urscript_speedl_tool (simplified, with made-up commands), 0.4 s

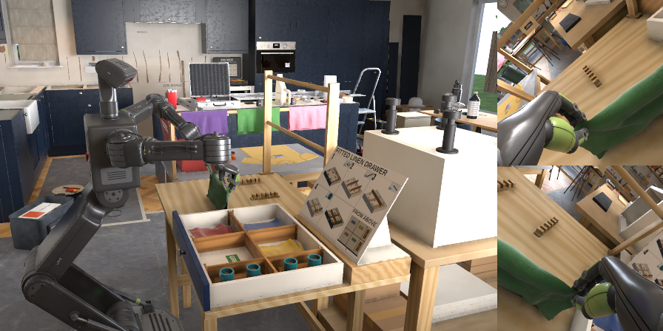R -78 589 1676, 0 100 0, 94 0 34, 0, tips 16 39 124, 24 51 125, 5 48 125, -10 43 56, -22 42 51. L -157 596 1904, 0 100 0, -96 0 -28, 0, tips 16 -41 123, 23 -53 125, 6 -52 124, -10 -43 56, -22 -42 51. Base. Camera 717, 0 28 96, 100 0 0

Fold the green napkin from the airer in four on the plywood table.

right: speedl(in_tool([0.000, 0.057, 0.041, 0.10, 0.01, -0.01]), a=5)
right: rq_move(255)
right: set_thumb([0.000, 0.000, 0.000])
right: set_index([0.000, 0.000, 0.000])
right: set_middle([0.000, 0.000, 0.000])
right: set_ring([0.000, 0.000, 0.000])
right: set_little([0.000, 0.000, 0.000])
left: speedl(in_tool([-0.002, -0.054, 0.040, -0.11, 0.00, 0.00]), a=5)
left: rq_move(255)
left: set_thumb([0.000, 0.000, 0.000])
left: set_index([0.000, 0.000, 0.000])
left: set_middle([0.000, 0.000, 0.000])
left: set_ring([0.000, 0.000, 0.000])
left: set_little([0.000, 0.000, 0.000])
set_base([0.000, 0.000, 0.000])
